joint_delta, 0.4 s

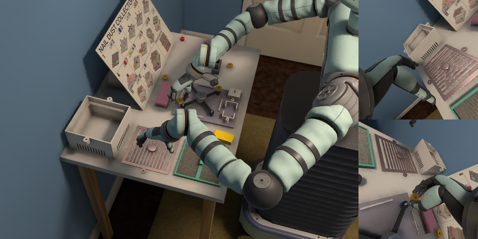R joints 68 21 -63 83 57 -72 60, 544 63 67, 2 0 -100, 82 58 2, 16, tips 13 25 104, 20 53 105, 5 55 105. L joints 49 74 -47 106 70 -67 67, 549 319 121, 0 0 -100, -100 3 0, 81, tips 13 10 103, 18 -89 104, 3 -90 105. Torso joints 223. Base. Camera 287 992 1166, 17 -60 -78, -96 -28 1

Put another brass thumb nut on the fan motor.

R487514496532498487509485t502514496i499493498m500493497 B500500500
